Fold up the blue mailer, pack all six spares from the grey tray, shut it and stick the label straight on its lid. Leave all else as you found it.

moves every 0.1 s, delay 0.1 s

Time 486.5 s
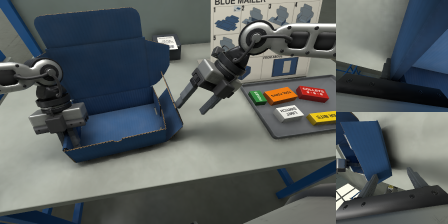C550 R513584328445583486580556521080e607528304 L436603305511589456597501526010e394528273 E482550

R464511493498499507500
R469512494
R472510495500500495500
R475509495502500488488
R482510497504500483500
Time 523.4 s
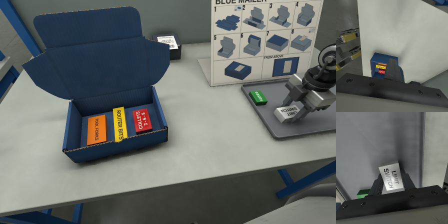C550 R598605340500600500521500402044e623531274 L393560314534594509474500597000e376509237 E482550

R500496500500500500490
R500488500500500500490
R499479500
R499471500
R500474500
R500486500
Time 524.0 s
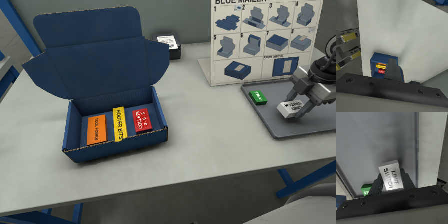C550 R598597339500600500521500402044e624531272 L393560314534594509474500597000e376509237 E482550

hold
hold
hold
R490490499
R478479498
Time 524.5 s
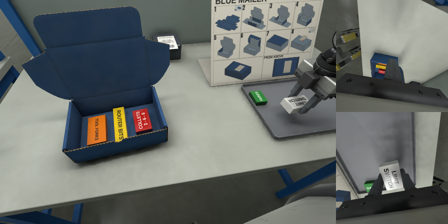C550 R598593339500600500520500402044e624531272 L393560314534594509474500597000e376509237 E482550

R463472498500499500500
R452474497
R444482496500499500500
R438490495500499500500
R436496496
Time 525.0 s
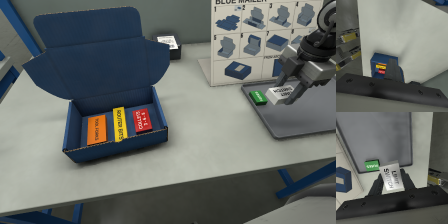C550 R578582338500600500522500402044e621528280 L393560314533594509474500597000e376509237 E482550

R435498496500499501500e476480541
R435500495500498501500e470478543
R435499495
R435500495
R435499496500499501500
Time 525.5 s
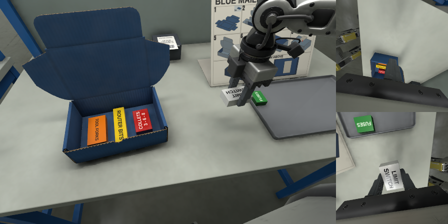C550 R543581335501600500524500403044e607518303 L393560314533594509474500597000e376509237 E482550

R435499497e446487537
R434499496500499501500e443487532
R434499496e441491527
R435500496500499500500e439495522
R436503497e439498516
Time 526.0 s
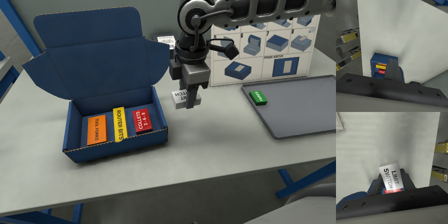C550 R508581333500600500525500403044e578511321 L393560314533594509474500597000e376509237 E482550

R438508497500499501500
R452522497
R468535499
R485538501
R495532502
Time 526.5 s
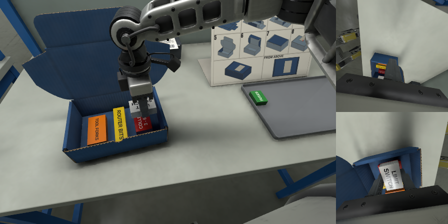C550 R481589331501600499527499404044e550516327 L393559314534594509474500597000e376509237 E482550

R500521502
R501512501
hold
hold
hold
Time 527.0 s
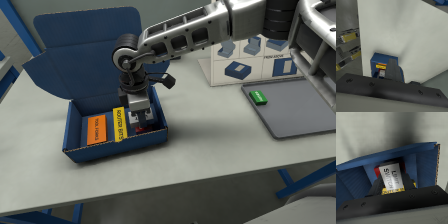C550 R479599331500600500527500404044e548521328 L393559314534594509474500597000e376509237 E482550

R500501500500500500515
R500501500500500500512
hold
hold
R500492500
R501479500
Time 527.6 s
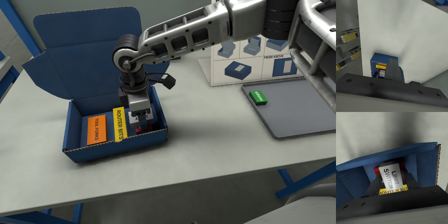C550 R479600331500600500527500404056e548521328 L393559314534594509474500597000e376509237 E482550

R507466502
R518459505
R533465510500501500500
R549480514500502500500e547488493
R559493516500503500523e554494489
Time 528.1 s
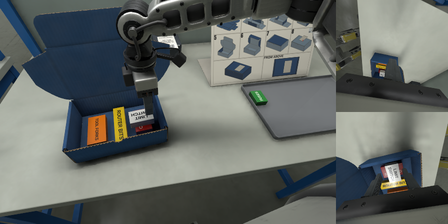C550 R487583333500600500526500403056e558513327 L393559314534594509474500597000e376509237 E482550

R562499517
R562502517500502499500
R562502517500503499500
R562502517500503499500
R562502517500502499500
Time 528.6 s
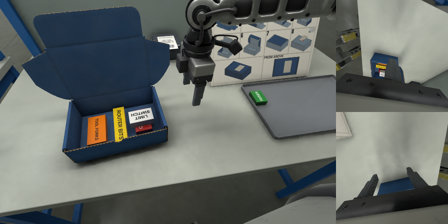C550 R519582342499600500522501402079e587514318 L393559314534594509474500597000e376509237 E482550

R562502517500502500500e538506472
R562502517500503500500
R561501517500503499500
R561501517500502499500
R559503517500502500500
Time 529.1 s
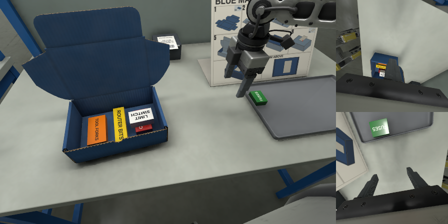C550 R553583351500600500517500401079e606519303 L393560314534594509474500597000e376509237 E482550

R556506515500503500500
R545512512
R529518508500501499500
R515517505
R506509502
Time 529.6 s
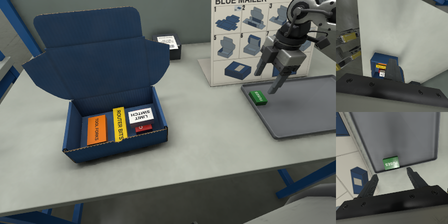C550 R578588358499600500514500401079e613523295 L393560314534594509474500597000e376509237 E482550

hold
hold
hold
R500512500500499500500
R501523501500497500500
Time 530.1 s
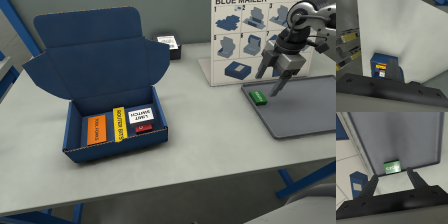C550 R580591359500600500514500401079e613524295 L393560314534594509474500597000e376509237 E482550

R502529501
R501527500e496501504
R500522499
R499515500
R500508500
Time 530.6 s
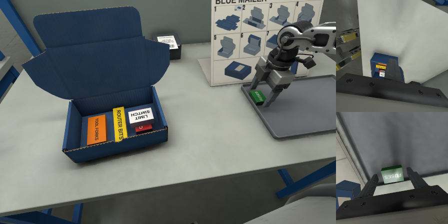C550 R580604359500600500516500401079e611525298 L393559314534594509474500597000e376509237 E482550

hold
hold
R500500500500500500460
R500500500500500500460
R500500500500500500460
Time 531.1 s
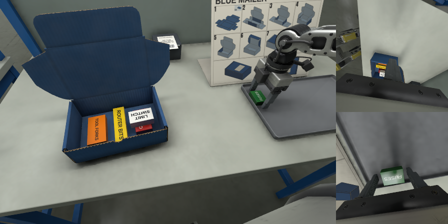C550 R580605359500600500516500401062e611525298 L393559314534594509474500597000e376509237 E482550

R500500500500500500460
R500499500500500500490
R500492500500500500490
R500484500500500500490
R500474500
R500470500
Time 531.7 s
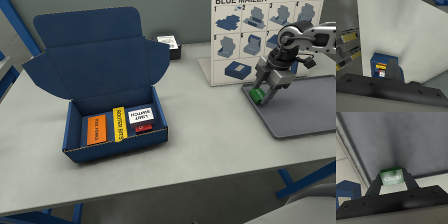C550 R580602359500600500516500401054e612525297 L393559314534594509474500597000e376509237 E482550

R500480500
R500493500
hold
hold
R489489498
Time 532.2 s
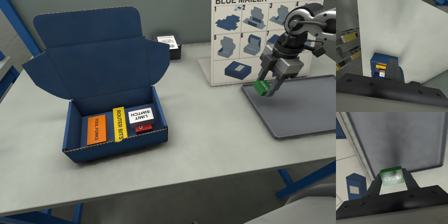C550 R580594359500600500516500401054e613524296 L393559314534594509474500597000e376509237 E482550

R477478495500499500500
R463472491500498500500
R453475487
R443482484500498500500e485486517
R438491483500498500500
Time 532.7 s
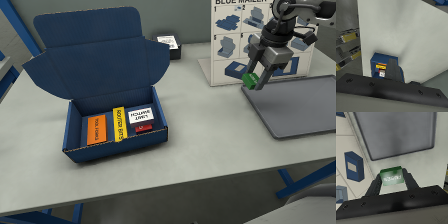C550 R563582354500600500518500402054e610521299 L393559314534594509474500597000e376509237 E482550

R437496482500498500500
R436499482499498501500
R436499482
R436499482500498500500e458489528
R436500482500498500500e454489526
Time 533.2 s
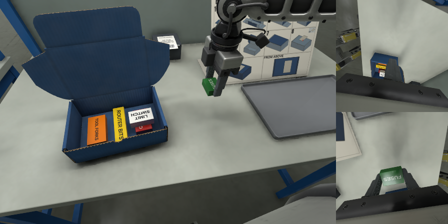C550 R529581345500600500521500402054e595515313 L393559314533594509474500597000e376509237 E482550

R436500483500498501500e451491523
R436500483500498501500
R436498483
R436499482500498500500
R436500482500498501500
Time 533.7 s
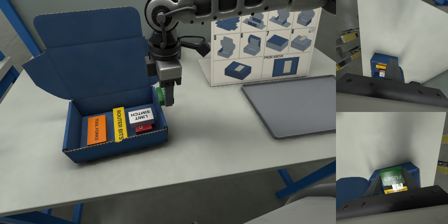C550 R494580335501600500525500403054e567511325 L393560314533594509474500597000e376509237 E482550

R437503483e440501502
R440509484
R454525488
R471539492
R487540497
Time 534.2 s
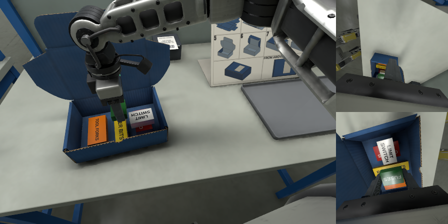C550 R464590326500600500526500403054e534517325 L393560314534594509474500597000e376510237 E482550

R496532500
R500521501
R501512501
R501505501
hold
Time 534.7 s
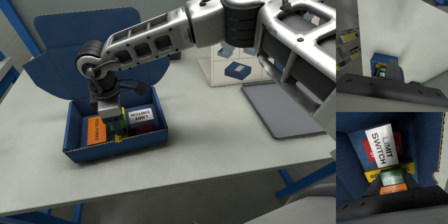C550 R463601326500600500526500403054e532523325 L393560314534594509474500597000e376510237 E482550

hold
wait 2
R500501500500499500514
R500501500500499500512
hold
hold
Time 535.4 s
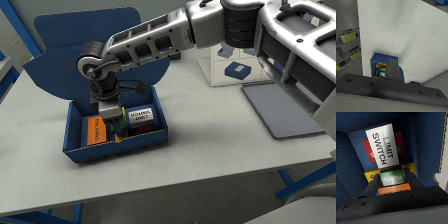C550 R463601326500600500527500404066e532523325 L393560314534594509474500597000e376510237 E482550

R500497500
R500485500
R502471500
R512460501
R524458502
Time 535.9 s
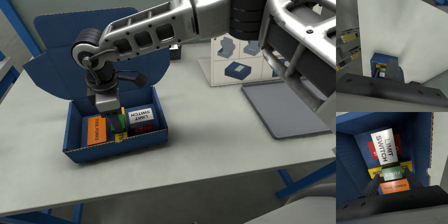C550 R464593326499600500527500404066e533520325 L393560314534594509474500597000e376510237 E482550

R542469504
R556485505500501499500e555484501
R564496505500504499500
R565500505499506499500
R565501505499508500500
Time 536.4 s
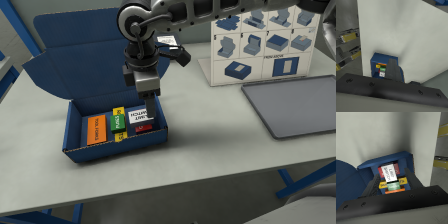C550 R490581329500600501524501403066e557510326 L393559314534594509474500597000e376509237 E482550

R566502506500509500495
R566502506500509499500e560504477
R565502506499508499500e556505472
R565501505499508499500
R565501505500508499500
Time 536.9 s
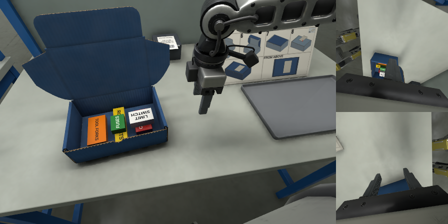C550 R525582332499600500508500400061e590512315 L393560314534594509474500597000e376509237 E482550

R565502505500509499500
R565502506500509500500
R565501506500508499500
R566501506500508499500
R566501506500509499500
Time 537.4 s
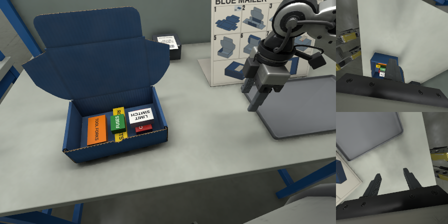C550 R559582335499600500493500400061e615522293 L393560314534594509474500597000e376510237 E482550

R565501506500509499500
R565501506500508499500
R566501507500508499500e508514471
R566501506500509499500e505514478
R565501506500509499500e503510484
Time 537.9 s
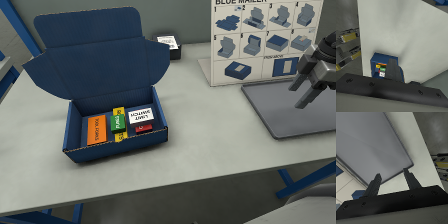C550 R594583338499600500477500403061e623531273 L393560314534594509474500597000e376509237 E482550

R565501506500508499500e502505489
R566501507500508499500e501501495
R566501507500509499500e499501502
R565501507500509499500
R565500507500508499500
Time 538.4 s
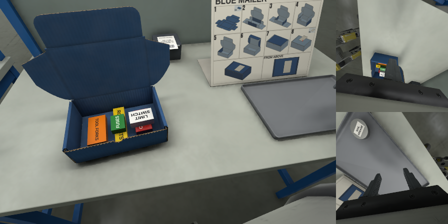C550 R628584340499600500462500407061e624535268 L393560314534594509474500597000e376510237 E482550

R565501506500508499500
R557502506500507499500
R549505506500505499500
R539509505500503499500
R529515505
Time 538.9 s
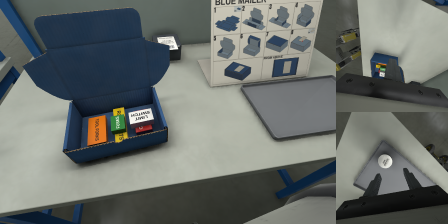C550 R658586343498600499451499413061e621528280 L393560314534594509474500597000e376510237 E482550

R518515504501500498500
R508508503501500498500
hold
hold
R500500501
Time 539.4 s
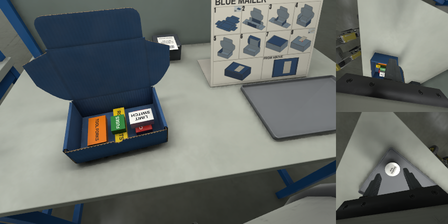C550 R664591344500600500451500413061e616527290 L393560314534594509474500597000e376510237 E482550

R499507501500500500505
R497518502
R497525503
R498527502
R500525501
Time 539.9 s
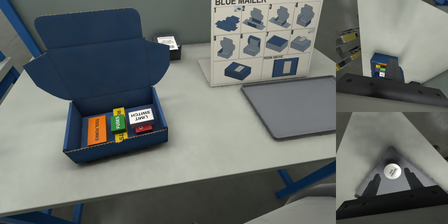C550 R663599344500600500451500413066e615529292 L393560314534594509474500597000e376510237 E482550

R500519500
R500512500
hold
R500501500
hold
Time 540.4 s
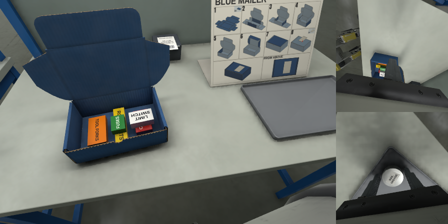C550 R663606344500600500451500413066e612534296 L393560314534594509474500597000e376510237 E482550

R500500500500500500460
R500500500500500500460
R500500500500500500460
R500500500500500500490
R500496500500500500490
R500488500500500500490
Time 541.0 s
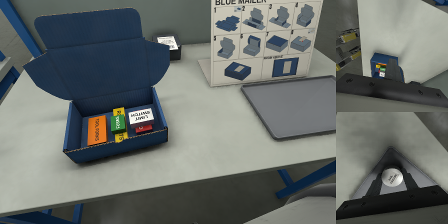C550 R663606344500600500451500413052e613534296 L393560314534594509474500597000e376510237 E482550

R500479500
R500471500
R500474499
R500487499
R500497500
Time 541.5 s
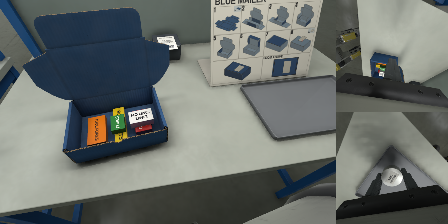C550 R663594344500600500451500413052e616528291 L393560314534594509474500597000e376510237 E482550

hold
hold
R488490499500499500500
R476479497500498500500
R465474496500496500500
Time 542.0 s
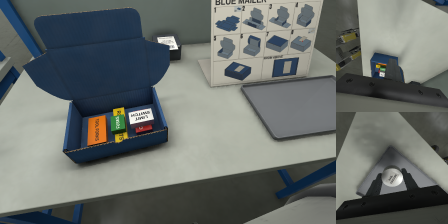C550 R661593344500600500451499413052e618527288 L393560314534594509474500597000e376510236 E482550

R458475495500494500500
R448481495500492500500
R440489493500491501500
R435496493499491501500
R433499493499492501500
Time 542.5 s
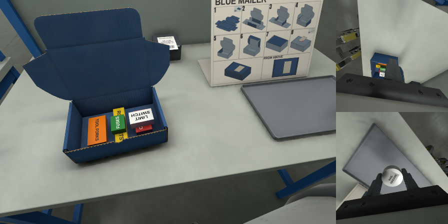C550 R637582342501600501462501408052e624532270 L393560314534594509474500597000e376510237 E482550

R433501493499492501500
R433501492499491501500
R433501492499491501500
R433501493499491501500
R433501493499491501500
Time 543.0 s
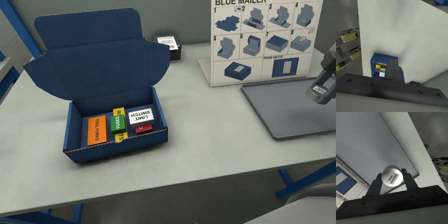C550 R599581338501600501477502403052e624531271 L393560314533594509474500597000e376510237 E482550

R433501492498491501500
R433501492498491501500
R433501493499492501500
R433501493499492501500
R433501492499491501500e474483544
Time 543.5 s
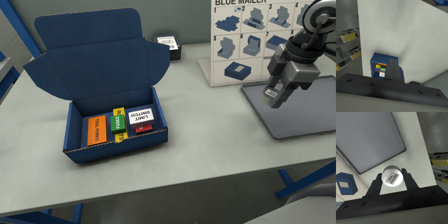C550 R568581335501600501491501400052e619526285 L393560314533594509474500597000e376510237 E482550

R434501492500491501500
R435499493500492501500
R434500493499492501500
R434500493499491501500
R434500493499491501500
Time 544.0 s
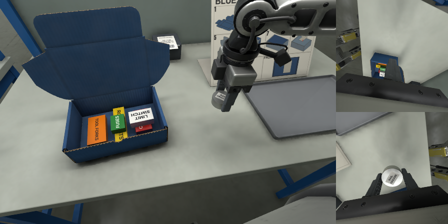C550 R533580331500600501507501400052e601517309 L393559314533594509474500597000e376509237 E482550

R434500493500492500500e440489532
R434501493500492500500
R434500493500491501500
R434500493500493501500
R434500494500496501500
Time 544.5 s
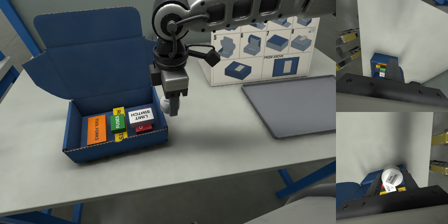C550 R498580327501600500523500403052e569513325 L393560314533594509474500597000e376509237 E482550

R434500494
R435500494e436501496
R435503494
R436508494
R449522495
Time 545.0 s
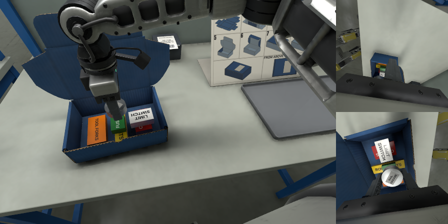C550 R463581324500600500526500403052e534515325 L393559314533594509474500597000e376509237 E482550

R466535497
R483539499
R494534501
R499524501
R501515501
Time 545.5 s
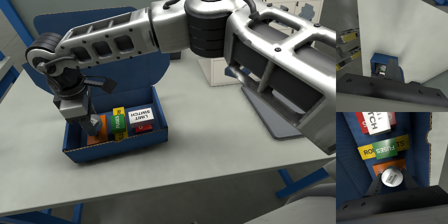C550 R447597322500600500526500403052e517526319 L393560314533594509474500597000e376509237 E482550

hold
R500502501
hold
R500500500
hold
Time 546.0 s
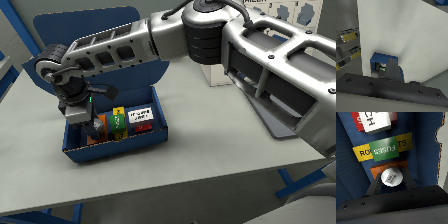C550 R447600322500600500526500403052e517527319 L393560314534594509474500597000e376509237 E482550

hold
R500500500500499500515
R500498500500499500511
R500486500
R501472500
R506460502
R515456504
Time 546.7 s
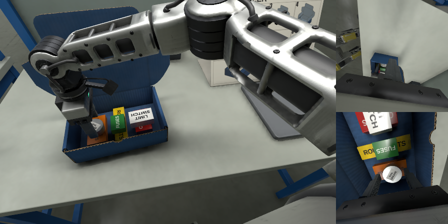C550 R447594322499600500527500404063e518524320 L393560314534594509474500597000e376509237 E482550

R531462509498501503500
R547473514497500507497 L500499501500500501500
R556483517496500509507 L503495507501499504500
R558488516496500510500 L505490515502499506500
R558489516496500511500e577501500 L508485523502499507500
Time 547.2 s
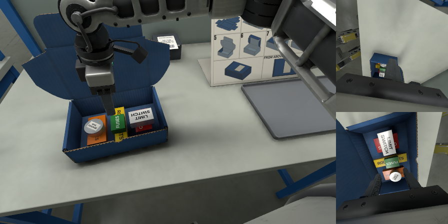C550 R465577327491600497527500404060e542515326 L393559315531594510474499597000e376509237 E482550

R558487517496500511500 L509481529503499508500
R556482519496500510500 L512477534503499508500
R553476520495500510500 L514475538503499508500
R548468521495500510500 L516474540503499508500
R542464523496501511500 L518474538503499508500
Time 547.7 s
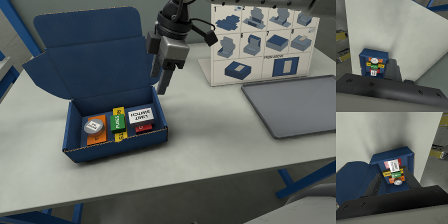C550 R495568337471595491527499404060e580517322 L398548331518597514473491596000e384501251 E482550

R530463532496501511500 L524476535503499508500
R515469541496500510500 L531479531503499508500
R489486543496500510500 L538485525503499508500
R469505538497500510500e466505519 L542489519503499507500
R463522522498500508500e471509515 L545493515503499507500
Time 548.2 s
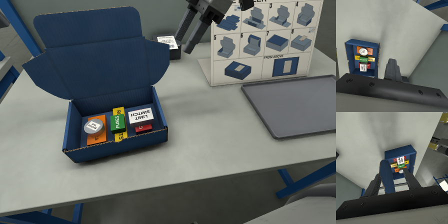C550 R506552355452586484526497404060e587518319 L413536348503598519473482595000e400494267 E482550

R469531505499500505500 L546496513503499507500
R477531496 L549499511502500505500e530491515
R483524495500501501460 L549500510e531494515
R490513497500501500460 L545502509e530498515
R497505499500500500460 L542502508
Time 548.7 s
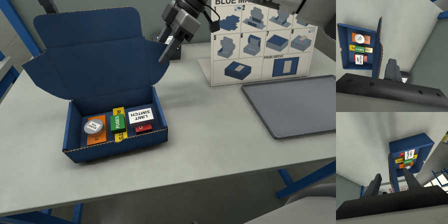C550 R492564359445582482527497404052e577524323 L438535355493597523474476594000e416489276 E482550

R500500500500500500478 L535501507
L527501503
L517501490498500499500
L511501477496500498518
L506504476493500498500
